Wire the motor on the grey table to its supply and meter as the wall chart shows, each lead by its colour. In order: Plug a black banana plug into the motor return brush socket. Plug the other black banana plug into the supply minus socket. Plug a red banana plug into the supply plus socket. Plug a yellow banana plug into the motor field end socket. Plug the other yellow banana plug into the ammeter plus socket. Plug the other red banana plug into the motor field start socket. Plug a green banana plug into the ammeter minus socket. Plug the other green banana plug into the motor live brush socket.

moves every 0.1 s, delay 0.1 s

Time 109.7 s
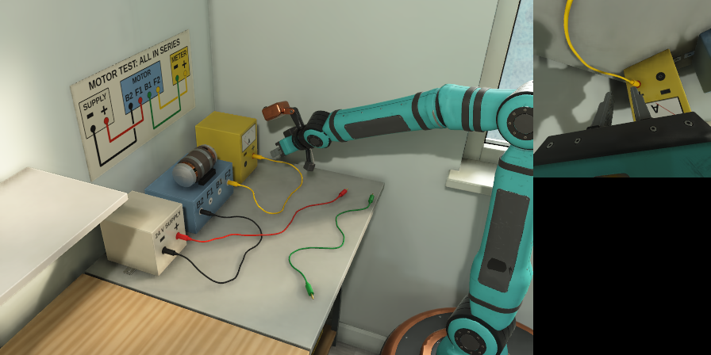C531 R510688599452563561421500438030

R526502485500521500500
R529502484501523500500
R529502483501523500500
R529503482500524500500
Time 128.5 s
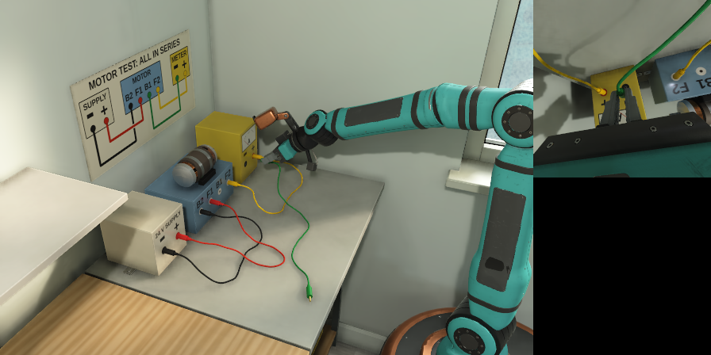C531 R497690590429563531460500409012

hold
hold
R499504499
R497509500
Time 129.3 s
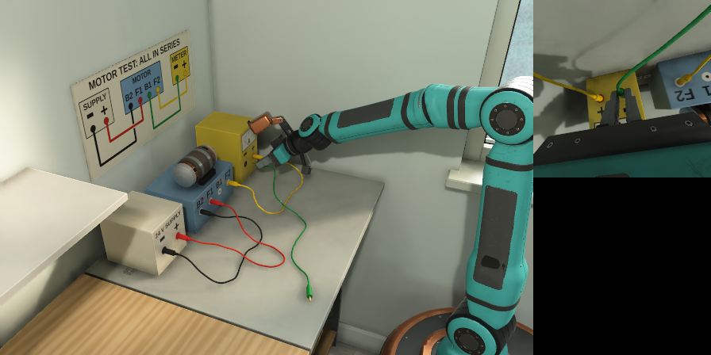C531 R493696592429563531460500408012

R491501503
R492498502
R491498503
R490498504
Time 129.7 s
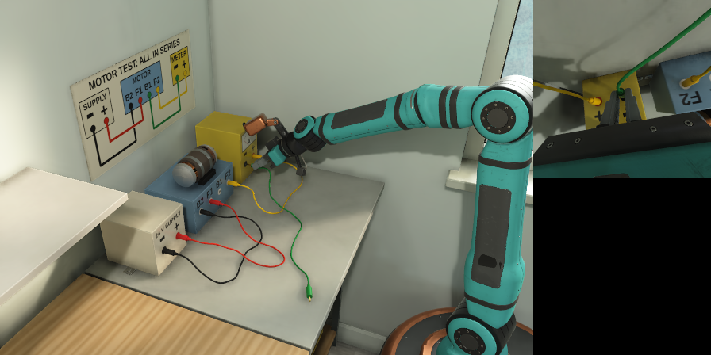C531 R490696593429563531460500408012

R488499504
R487499506
R487499506
R487498506
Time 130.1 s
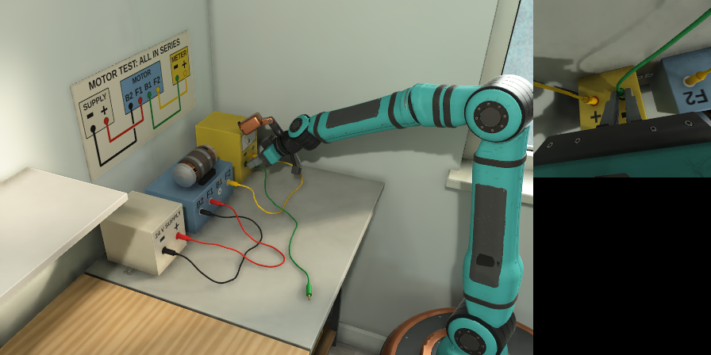C531 R487696594429564530461500408012

hold
R490499504
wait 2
R497499502
R501499500
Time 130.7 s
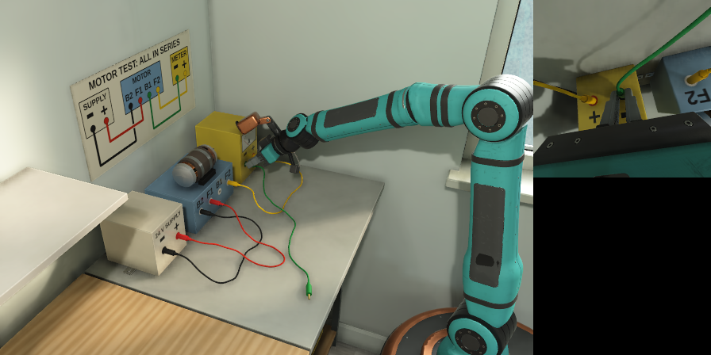C531 R486696595430564530461500408012

R502499499
hold
hold
R501498499500500500518
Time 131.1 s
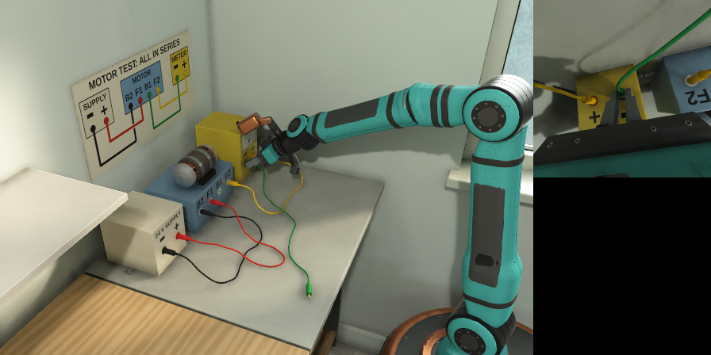C531 R486696595429563531460500408012

hold
hold
hold
R502498499
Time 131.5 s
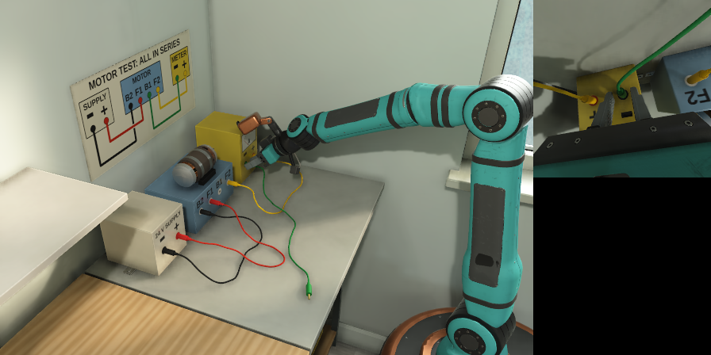C531 R486696595429563531460500408030

R504494498
R506489496500499500500
R511482489500494500500
R515477481501489500500
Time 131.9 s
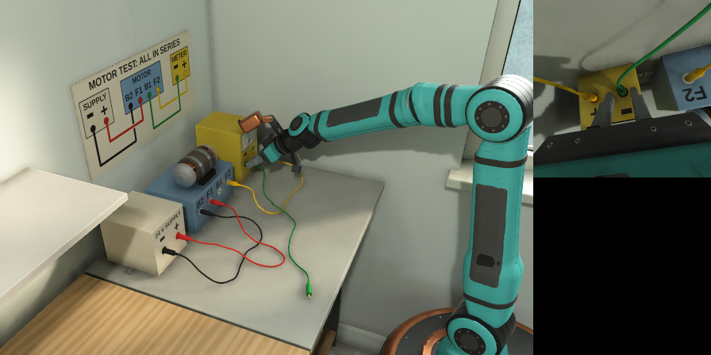C531 R488693593428563529462500407030

R517479468500483500500
R517485457500479500500
R516492450500477500500
R515497447500477500500
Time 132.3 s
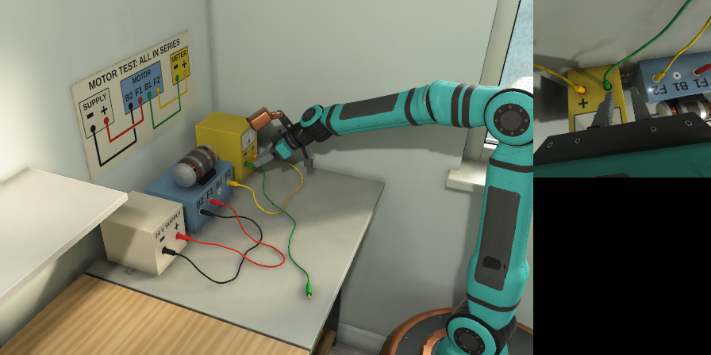C531 R494688580423563512485501401030

R514501445499476500500
R514503444499476500500
R514504445499476500500
R514503445500476500500
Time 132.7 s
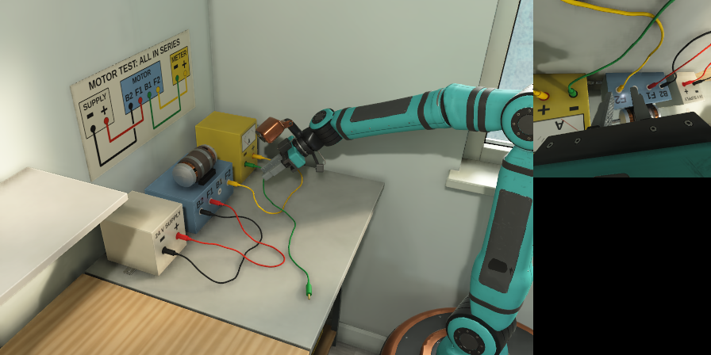C531 R499689560423563490514501401030

R514503445500476500500
R514503445499476500500
R515504445499476499500
R515503445499476499500
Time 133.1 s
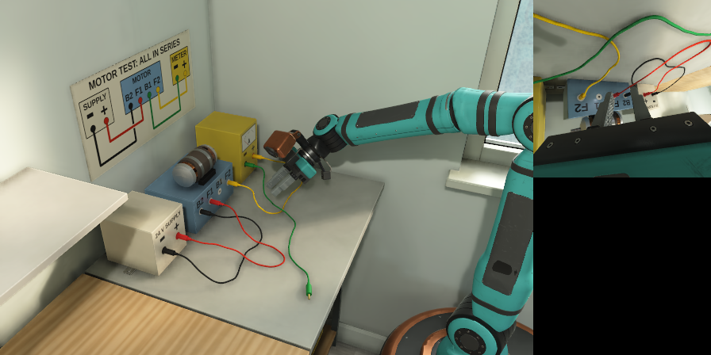C531 R504690541429563468542501409030

R516503446499476499500
R516504446499476500500
R516504446500476500500
R517504446500476500500
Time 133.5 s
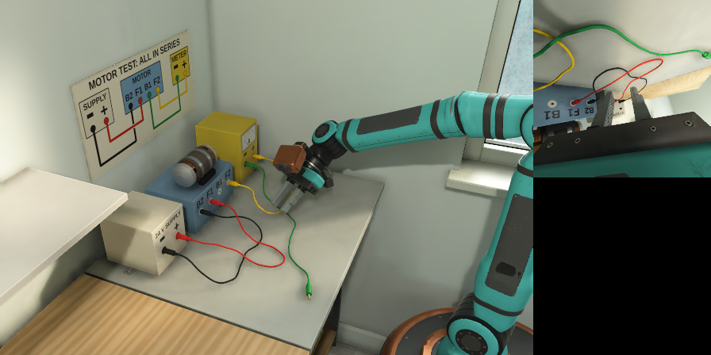C531 R509691522442563449567501425030

R517503446500476499500
R517504447499476499500
R517503447499476499500
R518504448499476499500
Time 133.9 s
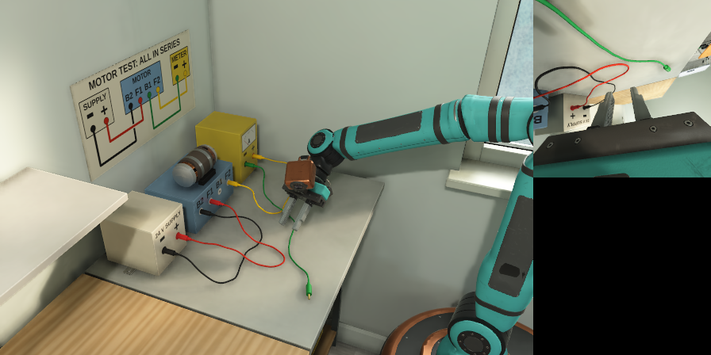C531 R515693503459563434585501448030

R518503448499476500500
R518503449500476500500
R517503450500476500500
R516503453500478499500
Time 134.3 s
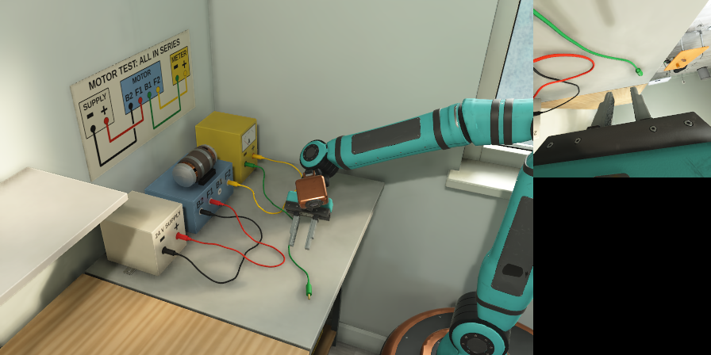C531 R522694484480563425597501475030

R514503461499482499500
R511502470499487499500
R507501482
R503500491
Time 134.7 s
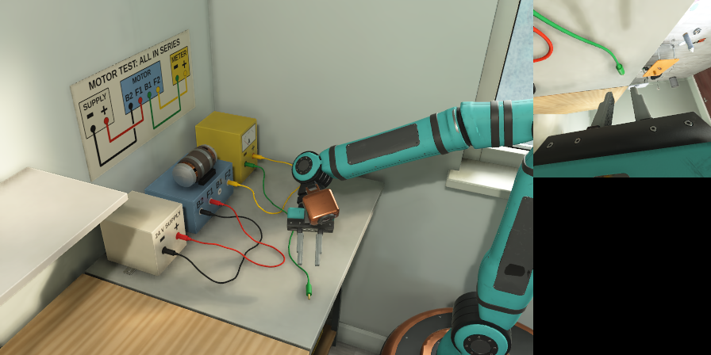C531 R526695473494563423600500493030

R501500497500499500500
hold
hold
hold
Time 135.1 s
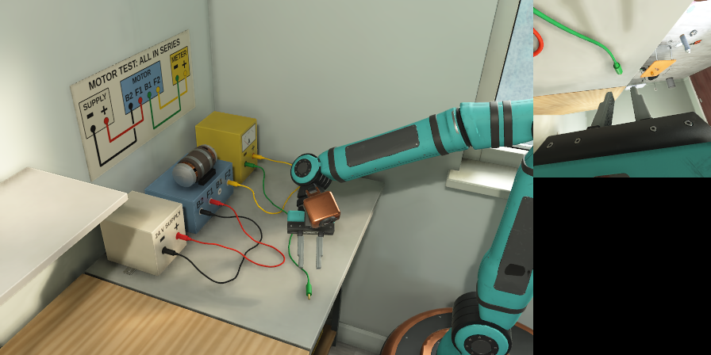C531 R526695472495563423600500494030

R501503498
R501508495
R500517491
R500523489500499500500
R500525490
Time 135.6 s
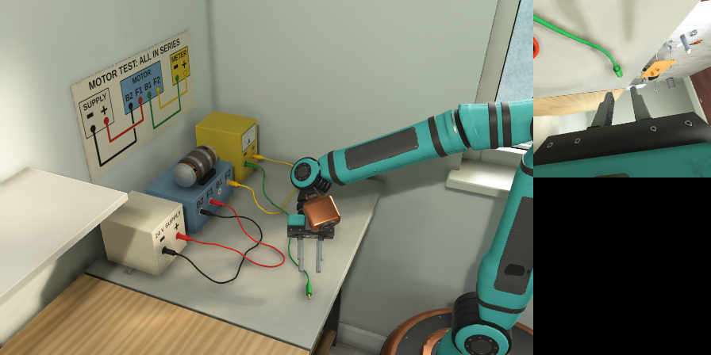C531 R526700470495563423600500494030

R500523493
R500517497
R501512499
R501506500
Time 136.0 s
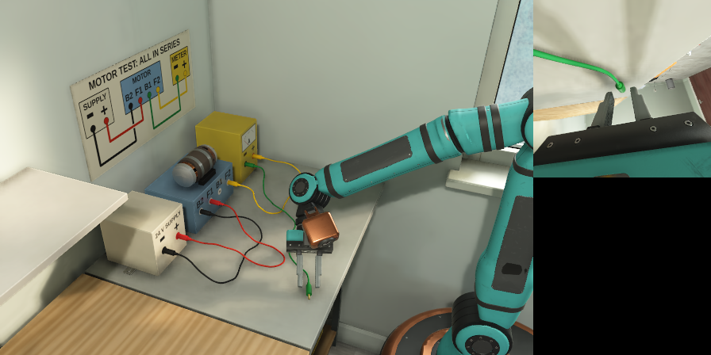C531 R525708468496563423600500495030

hold
hold
R501499500500500500470
hold
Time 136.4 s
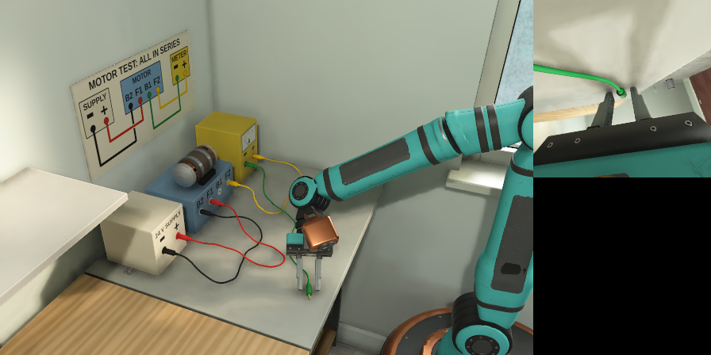C531 R525709468496563423600500495030

hold
hold
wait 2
R501494500
R500488500500502500500
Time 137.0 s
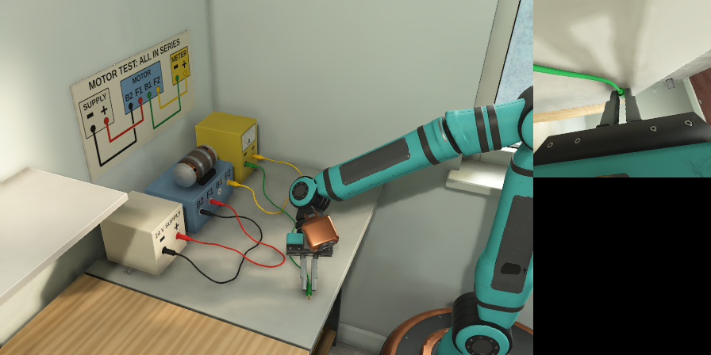C531 R525709468496563423600500495011

R498479502500507501500
R495474506500513501500
R490472514500518501500
R486474521500521500500
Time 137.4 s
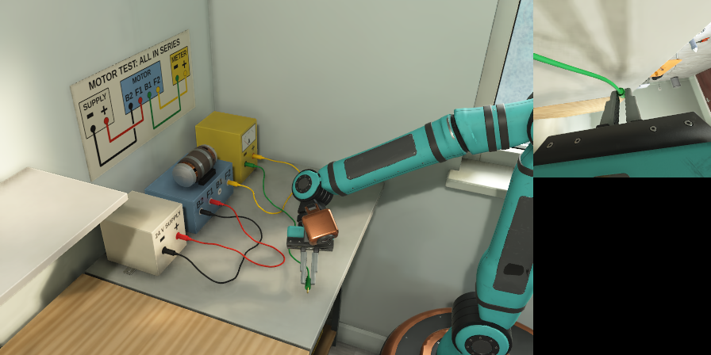C531 R524702469488563423599500484011

R482479527500523500500
R480483530500523500500
R479488532500523501500
R479491534500524501500
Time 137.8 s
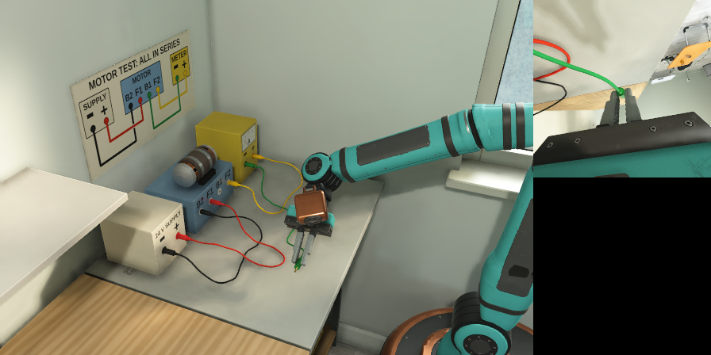C531 R517694479467563429591499458011

R479494535500524501500
R479495536501524500500
R479497536501523500500
R479497536501523500500
